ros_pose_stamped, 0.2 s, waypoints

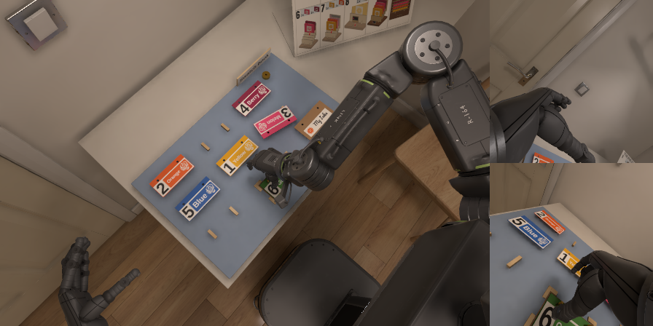R 457 -46 76, -4 7 -100, 100 2 -4, 43, tips 13 1 105, 13 77 105, 5 36 62, -9 34 55, -18 33 49. L 506 290 340, 25 -97 1, -97 -25 1, 81, tips 13 10 103, 18 -89 104, 3 -89 105, -11 -90 102, -24 -88 86. Camera 342 179 868, 20 -26 -94, -74 -67 3
right_pose: {position: {x: 0.4565, y: -0.0462, z: 0.0763}, orientation: {x: -0.701, y: -0.712, z: -0.008, w: 0.039}}
right_gripper: {position: 0.0429}
right_thumb: {thumb_x: 0.0125, thumb_y: 0.0011, thumb_z: 0.1047}
right_index: {index_x: 0.0125, index_y: 0.0767, index_z: 0.1051}
right_middle: {middle_x: 0.0050, middle_y: 0.0364, middle_z: 0.0621}
right_ring: {ring_x: -0.0085, ring_y: 0.0339, ring_z: 0.0551}
right_little: {little_x: -0.0185, little_y: 0.0332, little_z: 0.0492}
left_pose: {position: {x: 0.5055, y: 0.2899, z: 0.3398}, orientation: {x: 0.559, y: -0.428, z: 0.561, w: 0.435}}
left_gripper: {position: 0.0806}
left_thumb: {thumb_x: 0.0126, thumb_y: 0.0103, thumb_z: 0.1033}
left_index: {index_x: 0.0178, index_y: -0.0890, index_z: 0.1043}
left_middle: {middle_x: 0.0033, middle_y: -0.0895, middle_z: 0.1053}
left_ring: {ring_x: -0.0106, ring_y: -0.0901, ring_z: 0.1021}
left_little: {little_x: -0.0237, little_y: -0.0879, little_z: 0.0858}

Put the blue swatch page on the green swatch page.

right_pose: {position: {x: 0.4937, y: 0.0149, z: 0.0796}, orientation: {x: -0.701, y: -0.712, z: 0.003, w: 0.033}}
right_gripper: {position: 0.0424}
right_thumb: {thumb_x: 0.0125, thumb_y: 0.0012, thumb_z: 0.1047}
right_index: {index_x: 0.0126, index_y: 0.0769, index_z: 0.1051}
right_middle: {middle_x: 0.0050, middle_y: 0.0362, middle_z: 0.0613}
right_ring: {ring_x: -0.0085, ring_y: 0.0340, ring_z: 0.0555}
right_little: {little_x: -0.0183, little_y: 0.0332, little_z: 0.0493}
left_pose: {position: {x: 0.5055, y: 0.2904, z: 0.3399}, orientation: {x: 0.559, y: -0.429, z: 0.561, w: 0.435}}
